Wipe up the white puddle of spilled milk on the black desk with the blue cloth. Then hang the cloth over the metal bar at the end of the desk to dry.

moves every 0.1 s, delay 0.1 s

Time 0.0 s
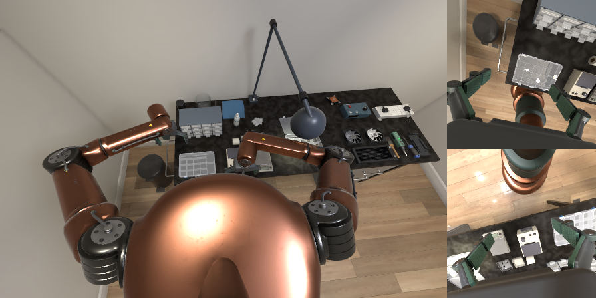C564 R526729323500600500400500490138e612662315 L430721367500600500600500510138e371638301

hold
R500502500 L500502500
R500506500e500497508 L500506500e501514498
R500514500e500499512 L500514500e501526496
R500522500e500503515 L500523500e502538495
R500530499e500509513 L500531500e503543495
R500533500e499514511 L500533500e503543496
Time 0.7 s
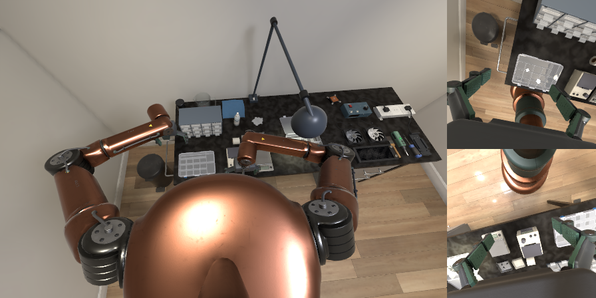C564 R525729323500600500400500490138e612658318 L430721367500600500600500510138e372643300

R500534500e499517509 L500534499e503542496
R501530500e500518508 L500530499e502538497
R500529500e500520507 L500529499e501537498
R500528500e500521507 L501529500e501537498
R500530499e499523507 L500529500e501537499
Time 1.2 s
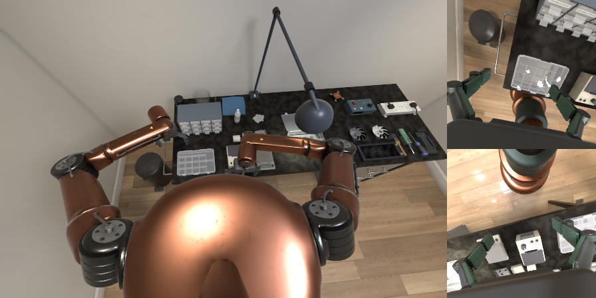C564 R526731322500600500400500490138e612655320 L430723366500600500600500510138e372648298

R500529500e499523507 L500530500e501538499
R500530500e499523507 L500530500e501538498
R500529499e499523507 L500529500e501537498
R500528499e499523507 L500529499e501537499
R500528500e499523507 L500528500e501538499
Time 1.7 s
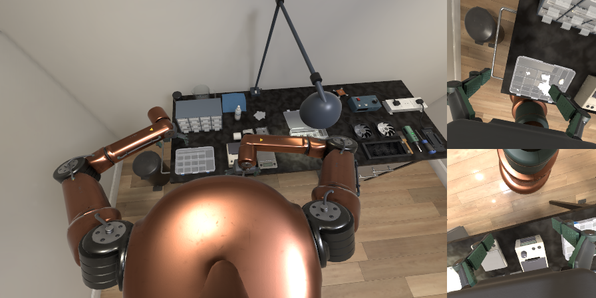C564 R526731321500600500400500490138e612652321 L430723364500600500600500510138e373651295

R500528500e499522508 L500528500e501539499
R500524500e499520509 L500524500e501538499
R500517500e499513509 L500517500e501532499
Re499506507 Le501522499
hold
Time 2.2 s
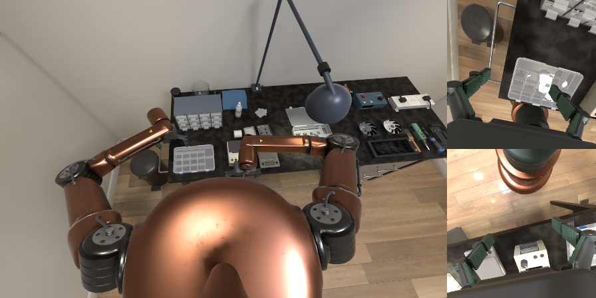C564 R526729318500600500400500490138e612648322 L430722362500600500600500510138e373653292

hold
hold
hold
R501498506501504501460 L507499505504502499500
R502495512502508503460 L514497512508504498500
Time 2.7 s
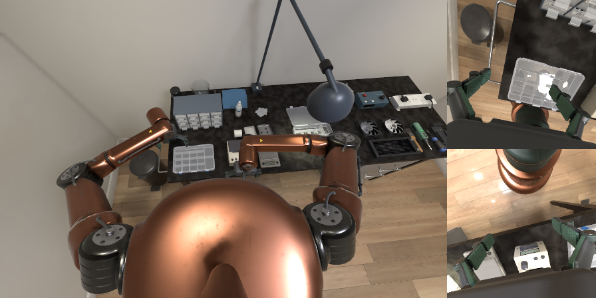C564 R526729318500600500400500490138e612647322 L430721362500600500600500510138e374653292

R504490521503515505460 L524494520513507496500
R506487527504519507460 L531492527518509495500
R507485532504522509460 L537491532521511494500
R507484534505524509460 L539490534523512494500
R507484536505525509460 L540490534523512494500
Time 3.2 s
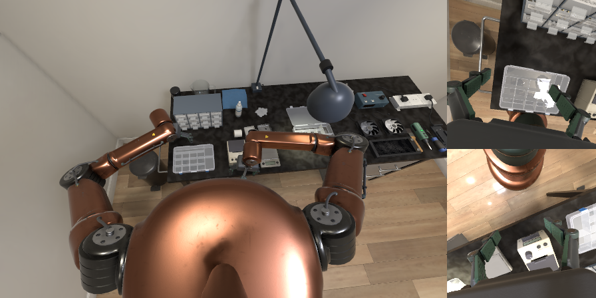C564 R528725327493600505401493511102e619643319 L440719370506598518600494499138e376656292

R506485537505525509460 L539490533522511494500
R506487538505525509460 L533491529519510495500
R506489539505524509460 L526493523516508496500
R506491540506524509460 L516495514
R506493540506525509467 L509497507506503498500
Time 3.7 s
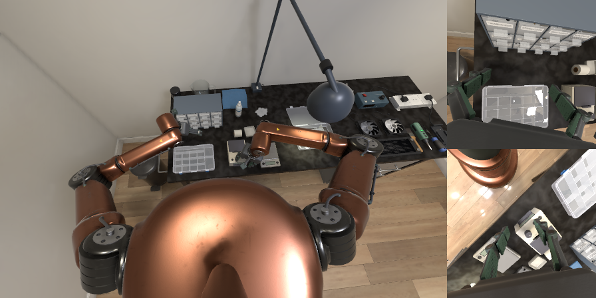C564 R530719341485598514411480541057e625641314 L452715382516590540598490484138e379661292

R505494541506525510500
R505495542505525510500
R505496542505525509500
R505497542505525509500 L500500500
R504497542506524509500
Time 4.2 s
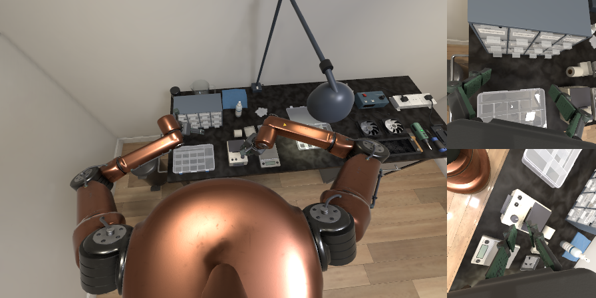C564 R532717356480594526432467565028e627642311 L454715383518588543598490482138e379661292

R504498540505523509500
R504498534505520507500
R503498527504516506500
R502499517
hold
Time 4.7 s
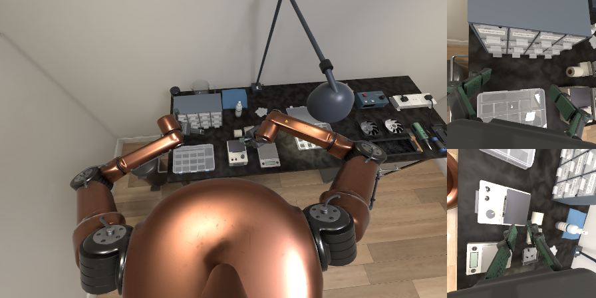C564 R533717370479591537455457579028e626645311 L454715383518588543598489482138e379661291

hold
hold
hold
hold
hold
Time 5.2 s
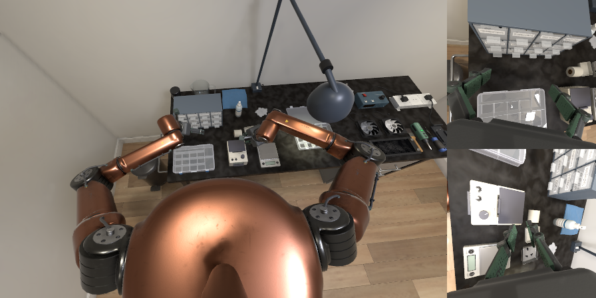C564 R533717371479590539458456579028e626645311 L454715383518588543598489482138e379661291

hold
R500499500
Re500502501 Le498501502
L500499500
Re501505502 Le497504503
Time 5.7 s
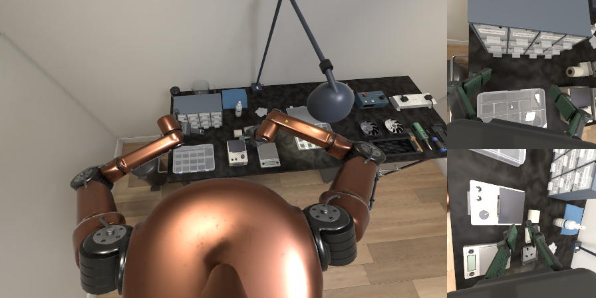C564 R533716371479590539458456579028e626645311 L454714383518588543598489482138e378661292

Re501505502 Le497505503
Re502507503 Le497507503
Re502507503 Le497508504
Re502508504 Le497509504
Re502508504 Le497509505
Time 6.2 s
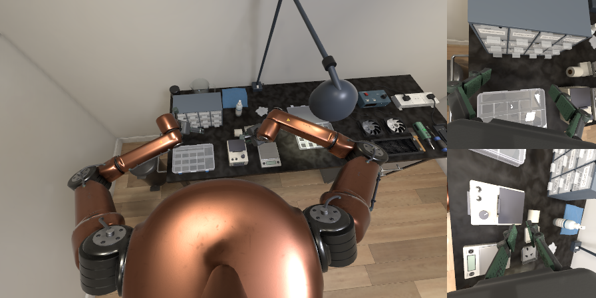C564 R533712370479590539458456579028e627644310 L454710382518588543598489482138e378659292

Re502509505 Le496510506
R500499500e502510505 L500499500e496511506
Re503511505 Le496512507
R500499500e502511506 Le496513507
Re502512506 Le496513508
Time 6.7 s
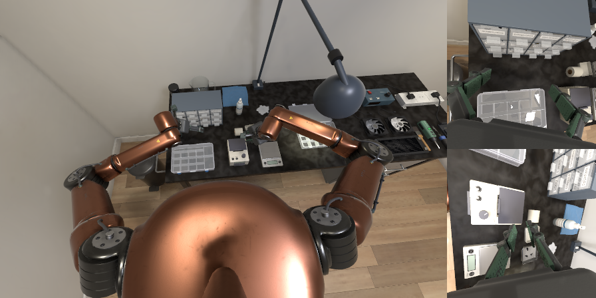C564 R534705368479590539458456579028e628640310 L454703379518588543598489482138e376657292

Re502513507 Le496514508
Re503514507 Le495515509
R500499500e503514508 Le495516510
Re502515508 Le495516511
Re502515509 Le495516511
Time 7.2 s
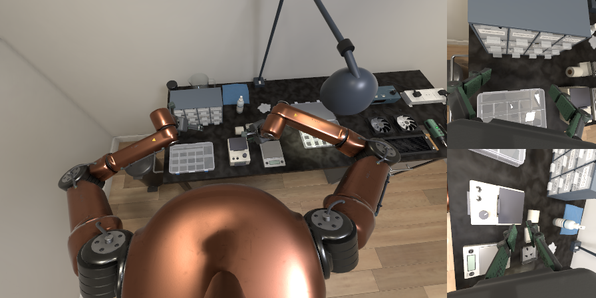C564 R534695364479590539458456579028e629636309 L455694376518588544598489482138e375653291

Re502515509 Le496516512
Re502515509 Le496517512
Re501516510 Le496517512
Re501516510 L500499500e496517513
Re501516510 Le496517513
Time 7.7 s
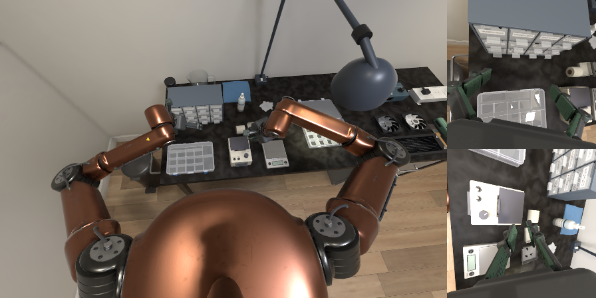C564 R534684359479590539458456579028e631631306 L455682370518588544598489482138e374648290

Re501516510 Le497516514
Re501515511 Le497516514
R500499500e500516511 Le497516515
Re500516512 Le497517515
Re500517512 Le498517516
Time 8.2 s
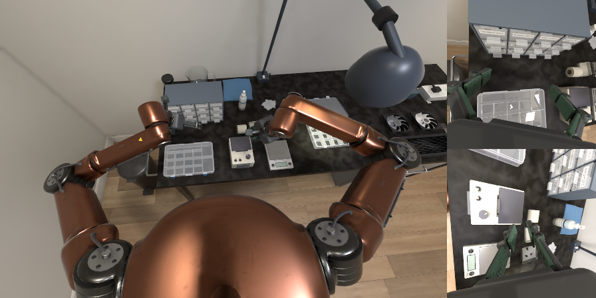C564 R535672352479590539458456579028e632625304 L456671363518588544598489482138e373642289

Re500517512 Le498517516
Re499517512 Le498516516
Re499516512 Le498515516
Re499516513 Le498515516
R500500500e499516513 Le499515517
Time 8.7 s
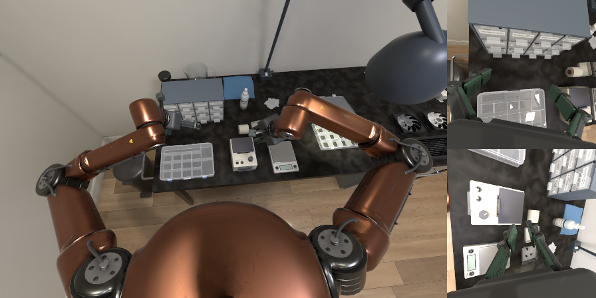C564 R536660344479590539458456579028e633619300 L457659355518588544598489482138e373637287

Re498517513 L500500499e499516517
Re498517514 Le500515517
Re497516514 Le500515517
Re497516514 Le500514518
Re497516515 Le500514518
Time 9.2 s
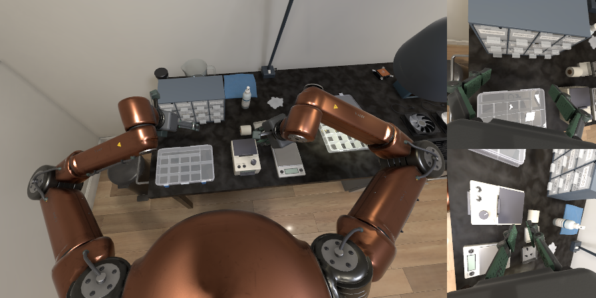C564 R537649335479590539458456579028e633613296 L457647346518588544598489482138e374631284

Re496517515 Le501514519
Re496516516 Le501514519
Re495517516 L500500500e501514520
Re495517517 Le502514520
R500501500e495517517 Le502513520
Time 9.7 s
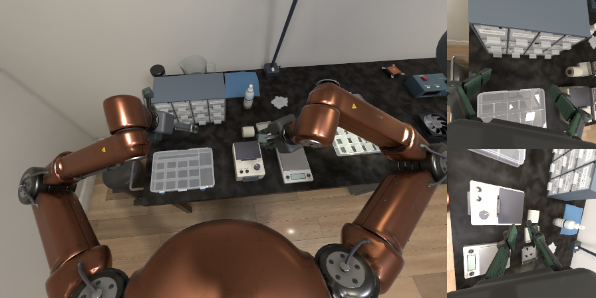C564 R538637325479590539458456579028e632608292 L458635336518588544598489482138e375624281

Re494517518 Le502513520
Re494517518 Le503513520
Re493516517 Le503512519
Re494514516 L500501500e503511517
R500500499e494512515 Le502509515
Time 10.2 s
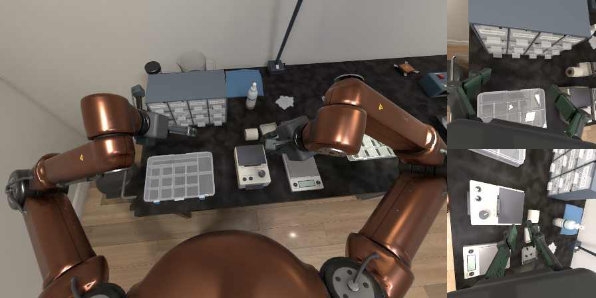C564 R539625314479590539458456579028e631601287 L459623326518588544598489482138e377616278

Re494511513 Le502508514
Re494510513 Le502507513
R500501500e495510511 Le502507512
Re495509510 Le502506510
Re496508509 Le502505509
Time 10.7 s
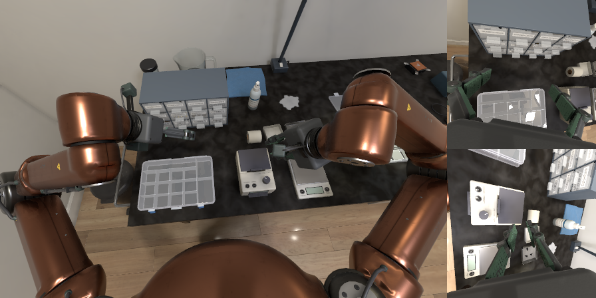C564 R540616307479590539458456579028e630596284 L460614318518588544598489482138e379610275

L500501500
Re496505507 Le501504507
hold
hold
R500501500
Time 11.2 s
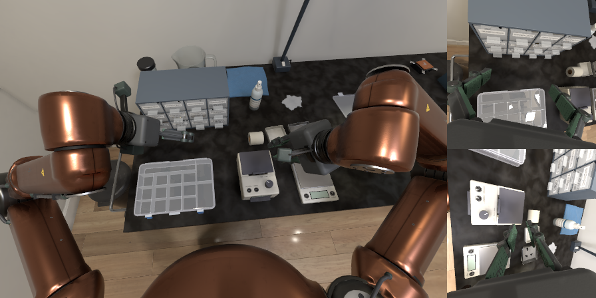C564 R540611303479590539458456579028e630594282 L460610314518588543598489482138e379607273

hold
hold
hold
hold
hold
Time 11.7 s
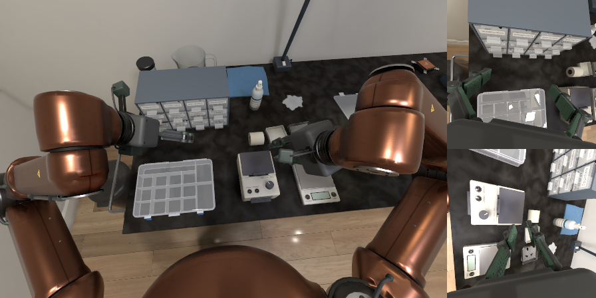C564 R540611302479590539458456579028e630593282 L460609314518588543598489482138e379606273

R503499510499504502500e504499496
R506499523497508503500e509493490
R511498540496514506500e514486482
R515497553494518508500e512488484
R517496562494522510500
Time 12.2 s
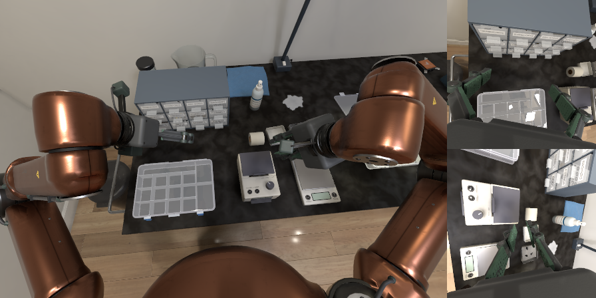C564 R542610309479590538466457584028e633590278 L461609313518588543598489482138e379606273

R519496568494523510500
R519497570494524510500
R520497570494524510500
R520497570494525510500
R520497570494525511500
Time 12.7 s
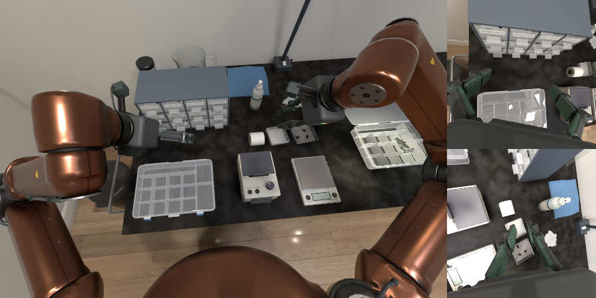C564 R549609334478591535497463593028e631591280 L461609313518588543598489482138e380606273

R518498570494525511500
R516499570494524510500
R512501569494524510500
R508504568494524510500
R502507566494525510500
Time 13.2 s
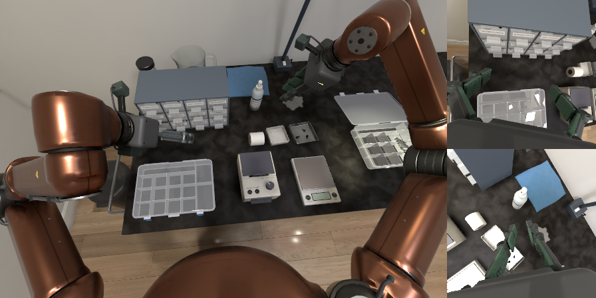C564 R555608360477591533531475592028e623593288 L461609313518588543598489482138e379606273

R498511565494525510500
R490515564494525510500
R483520562494524510500
R477524560495524510500
R474526556495523509500
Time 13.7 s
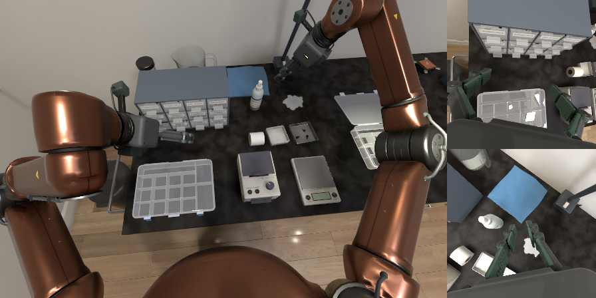C564 R553613385475591532561490579028e607593299 L461609313518588543598490482138e380606273

R476523548496520508500
R480519538497516506500
R486511524499511504500
hold
R496502505
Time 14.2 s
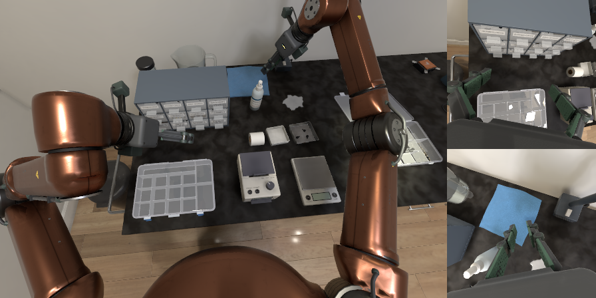C564 R546621400474591532577500564028e593593304 L461609313518588543598489482138e380606273

hold
hold
hold
R496511502
R493524504
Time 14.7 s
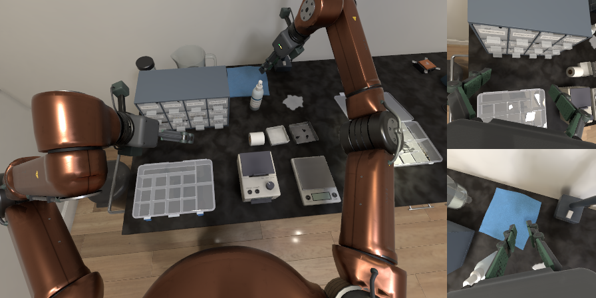C564 R545621401474591533578500562028e592594305 L461609313518588543598489482138e379606273

R490534505
R490537505
R492531504
R494525502 L500499499
R497522501
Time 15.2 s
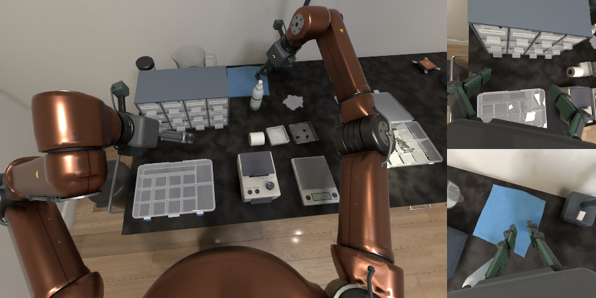C564 R542633403474591533578500563028e592600305 L461609313518588543598489482138e379606273

R499519500
R500513500
hold
hold
hold
